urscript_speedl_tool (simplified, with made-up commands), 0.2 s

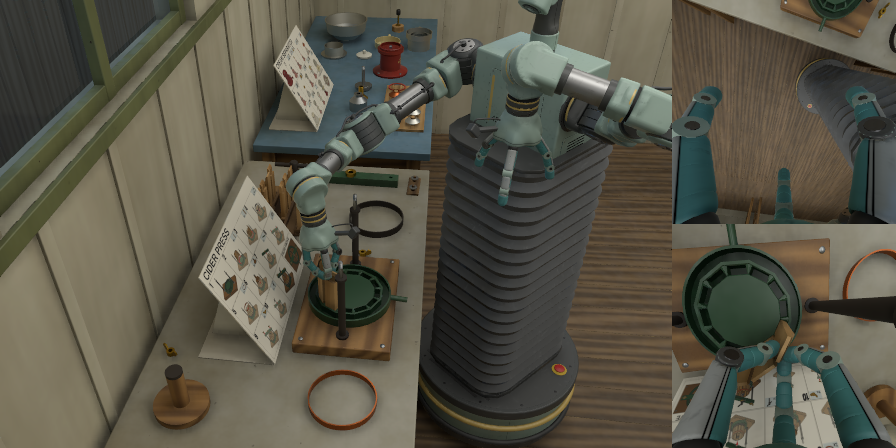R -47 1043 1200, 16 98 -13, -69 2 -73, 2, tips 0 -13 146, 2 4 143, -8 5 145. L 334 714 1109, 0 100 0, -62 0 79, 142, tips 0 82 147, 71 -41 147, -71 -41 147. Base. Camera 1926, -1 60 80, 100 2 0

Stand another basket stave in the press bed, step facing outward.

right: speedl(in_tool([-0.001, 0.000, 0.005, 0.00, 0.00, 0.00]), a=5)
right: rq_move(244)
right: set_thumb([0.005, -0.096, 0.048])
right: set_index([0.077, 0.059, 0.056])
right: set_middle([-0.107, 0.065, 0.071])
left: speedl(in_tool([0.000, 0.000, 0.000, 0.00, 0.00, 0.00]), a=5)
left: rq_move(0)
left: set_thumb([0.000, 0.000, 0.000])
left: set_index([0.000, 0.000, 0.000])
left: set_middle([0.000, 0.000, 0.000])
set_base([0.000, 0.000, 0.00])
